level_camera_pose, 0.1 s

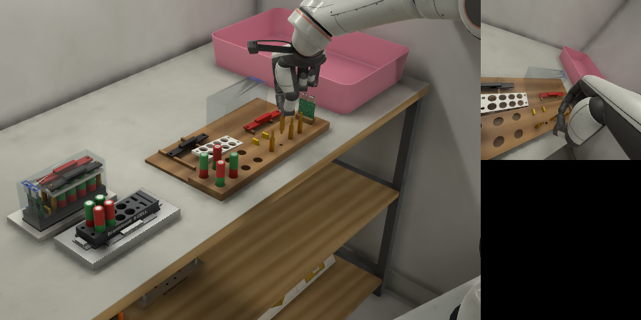R 120 718 1330, 0 100 0, -10 0 99, 0, tips 25 56 155, 26 77 157, 9 62 92, -14 59 82, -31 59 74. Camera 1604, 2 54 84, 100 -4 0
R530680583500600500490500599000t500500500i500500500m500500500r500500500l500500500

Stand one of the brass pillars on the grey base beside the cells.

R526670579500600500487500599000t500504498i500496498
